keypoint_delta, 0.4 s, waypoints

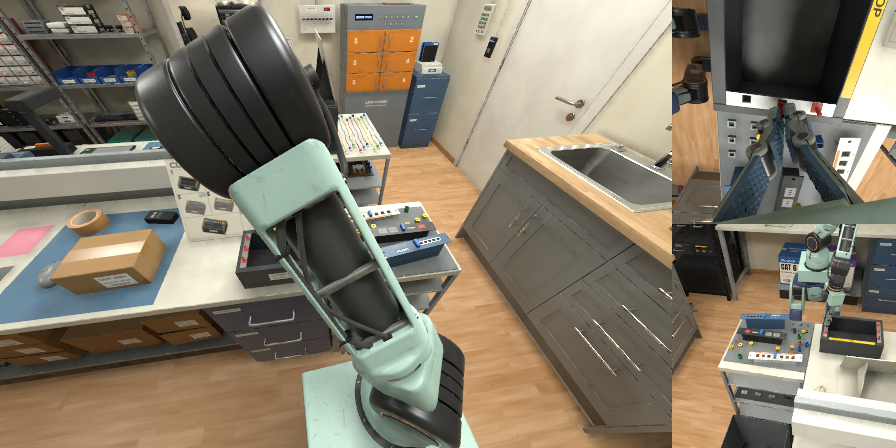R -51 538 471, 10 99 7, -53 0 85, 4. Base. Camera 676, 0 72 69, 100 0 0

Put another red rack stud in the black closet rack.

R500509500497499504502499496 B500500500
